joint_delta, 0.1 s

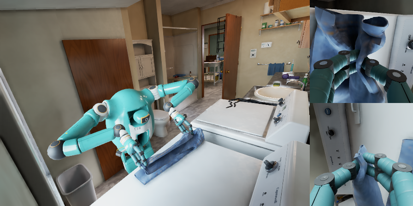R joints 51 71 -46 141 -162 77 78, 493 -215 110, 89 6 -45, -45 -3 -89, 0, tips 0 -5 145, 12 9 145, -12 10 146. L joints 97 65 -95 141 -145 86 111, 454 176 76, 77 7 -64, 64 4 77, 0, tips 0 4 146, 12 -8 147, -12 -8 146. Torso joints 483. Base. Camera 972 -467 598, -76 56 -34, 62 78 -11

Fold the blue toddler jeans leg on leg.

R439456576497496519440500t500525485i500483492m500481491 L498498498501492504503500t500474483i500522489m500520491
